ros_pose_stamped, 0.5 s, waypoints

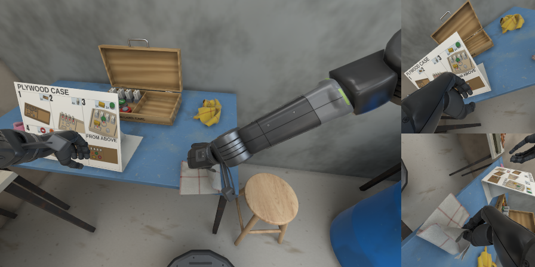R 418 -14 86, 45 -23 -86, 8 97 -21, 0, tips 13 40 125, 24 48 125, 3 50 125, -10 43 56, -22 42 51. L 372 343 177, 0 0 -100, -100 -9 0, 17, tips 15 -31 124, 21 -63 125, 4 -63 125, -13 -63 122, -28 -65 109. Base. Head 0 42. Camera 113 2 561, 69 0 -72, 0 -100 0
right_pose: {position: {x: 0.4183, y: -0.0139, z: 0.0858}, orientation: {x: 0.013, y: 0.966, z: -0.114, w: 0.233}}
right_gripper: {position: 0.0000}
right_thumb: {thumb_x: 0.0132, thumb_y: 0.0404, thumb_z: 0.1249}
right_index: {index_x: 0.0242, index_y: 0.0482, index_z: 0.1249}
right_middle: {middle_x: 0.0026, middle_y: 0.0497, middle_z: 0.1254}
right_ring: {ring_x: -0.0100, ring_y: 0.0429, ring_z: 0.0558}
right_little: {little_x: -0.0218, little_y: 0.0416, little_z: 0.0510}
left_pose: {position: {x: 0.3723, y: 0.3428, z: 0.1765}, orientation: {x: 0.737, y: -0.676, z: 0.002, w: 0.001}}
left_gripper: {position: 0.0167}
left_thumb: {thumb_x: 0.0151, thumb_y: -0.0309, thumb_z: 0.1240}
left_index: {index_x: 0.0210, index_y: -0.0625, index_z: 0.1254}
left_middle: {middle_x: 0.0039, middle_y: -0.0626, middle_z: 0.1251}
left_ring: {ring_x: -0.0126, ring_y: -0.0627, ring_z: 0.1217}
left_little: {little_x: -0.0278, little_y: -0.0645, little_z: 0.1091}
base: {forward: 0.0000, left: 0.0000, turn_left: 0.000}
head: {pan: -0.001, tilt: 0.732}

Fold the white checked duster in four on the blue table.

right_pose: {position: {x: 0.4172, y: -0.0049, z: 0.0767}, orientation: {x: 0.005, y: 0.960, z: -0.149, w: 0.237}}
right_gripper: {position: 0.0003}
right_thumb: {thumb_x: 0.0178, thumb_y: 0.0656, thumb_z: 0.1143}
right_index: {index_x: 0.0198, index_y: 0.0363, index_z: 0.1200}
right_middle: {middle_x: 0.0049, middle_y: 0.0393, middle_z: 0.1196}
right_ring: {ring_x: -0.0099, ring_y: 0.0425, ring_z: 0.0558}
right_little: {little_x: -0.0214, little_y: 0.0415, little_z: 0.0512}
left_pose: {position: {x: 0.3721, y: 0.3434, z: 0.1770}, orientation: {x: 0.737, y: -0.676, z: 0.003, w: 0.001}}
left_gripper: {position: 0.0175}
left_thumb: {thumb_x: 0.0150, thumb_y: -0.0301, thumb_z: 0.1248}
left_index: {index_x: 0.0210, index_y: -0.0630, index_z: 0.1252}
left_middle: {middle_x: 0.0044, middle_y: -0.0634, middle_z: 0.1258}
left_ring: {ring_x: -0.0128, ring_y: -0.0623, ring_z: 0.1217}
left_little: {little_x: -0.0277, little_y: -0.0646, little_z: 0.1091}
base: {forward: 0.0001, left: 0.0002, turn_left: 0.000}
head: {pan: -0.002, tilt: 0.733}
